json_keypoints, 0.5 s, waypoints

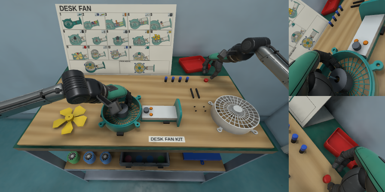R 655 -317 60, -1 0 -100, 94 33 0, 32, tips 15 24 125, 24 70 125, 6 71 125, -10 40 66, -21 39 59. L 442 89 59, 0 0 -100, -82 57 0, 56, tips 15 -11 125, 24 -82 125, 6 -83 125, -10 -40 66, -21 -39 59. Base. Head 0 40. Camera 150 0 468, 66 0 -75, 0 -100 0
{"right": {"points": [655.3, -317.5, 180.4, 630.3, -325.6, 60.5, 678.9, -308.7, 60.3], "thumb": [14.8, 23.9, 124.8], "index": [23.6, 70.3, 125.2], "middle": [6.1, 70.5, 125.5], "ring": [-9.8, 40.2, 65.8], "little": [-20.9, 39.4, 59.3]}, "left": {"points": [442.3, 89.3, 178.7, 410.6, 110.9, 58.8, 473.5, 67.6, 58.6], "thumb": [14.7, -11.1, 124.5], "index": [24.1, -82.3, 125.0], "middle": [6.2, -82.7, 125.1], "ring": [-10.2, -40.5, 66.0], "little": [-21.4, -39.0, 59.4]}, "base": [0.0, 0.0, 0.000], "head": [0.003, 0.698]}

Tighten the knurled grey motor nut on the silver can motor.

{"right": {"points": [655.4, -317.4, 180.2, 630.3, -325.6, 60.3, 679.1, -308.7, 60.1], "thumb": [14.6, 23.6, 124.8], "index": [23.5, 69.5, 125.5], "middle": [6.0, 70.7, 125.5], "ring": [-9.8, 40.2, 65.9], "little": [-20.7, 38.7, 59.2]}, "left": {"points": [442.3, 89.5, 178.8, 405.0, 81.8, 58.8, 479.9, 97.2, 58.9], "thumb": [14.8, -10.8, 123.7], "middle": [6.2, -82.5, 125.1], "ring": [-10.3, -40.6, 66.0], "little": [-21.1, -39.0, 59.4]}, "base": [0.2, 0.0, 0.000]}
